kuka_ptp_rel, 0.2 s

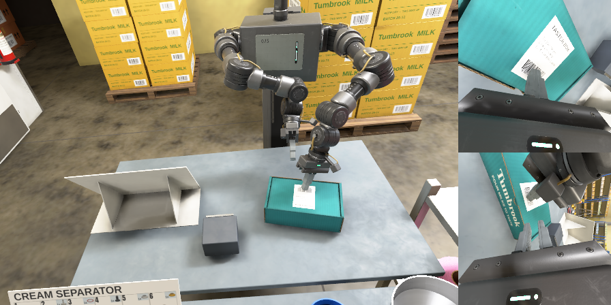R joints 91 -14 -109 89 -83 -53 -71, 588 78 940, 82 7 -57, 57 -3 82, 15. L joints 94 17 -116 71 -47 7 -3, 682 127 877, 26 -25 -93, 42 -84 34, 0. Torso joints 724. Base. Camera 1464 57 1685, -75 -20 -63, -18 98 -9

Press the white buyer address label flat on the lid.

R: PTP_REL {A1 0.00, A2 0.11, A3 -0.01, A4 0.09, A5 0.07, A6 -0.03, A7 -0.03}
L: PTP_REL {A1 1.02, A2 0.55, A3 0.34, A4 1.07, A5 -0.82, A6 0.09, A7 0.36}
L: GRIP(15.0)
